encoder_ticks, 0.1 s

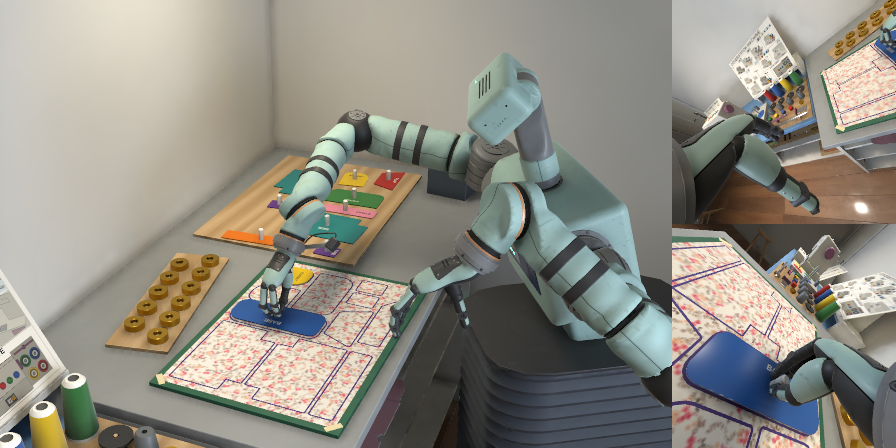R joints 109 55 -91 98 -112 48 -163, 607 -48 31, 0 0 -100, 70 71 0, 5, tips 12 30 104, 21 46 105, 5 49 105. L joints 0 96 63 122 135 -115 76, 418 374 256, 0 0 -100, -100 0 0, 81, tips 13 10 103, 18 -89 104, 3 -90 105. Torso joints 106. Base. Camera 683 1300 885, -13 -89 -44, -99 14 0
3290,2679,1015,3167,769,2591,189,5,12,30,104,21,46,105,5,49,105,2047,3142,2763,3438,3580,739,2912,81,13,10,103,18,-89,104,3,-90,105,106,0,0,2048

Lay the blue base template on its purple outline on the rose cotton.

3286,2677,1014,3163,772,2587,181,0,12,34,103,20,44,104,5,47,104,2047,3142,2763,3438,3580,739,2912,81,13,10,103,18,-89,104,3,-90,105,107,0,0,2048
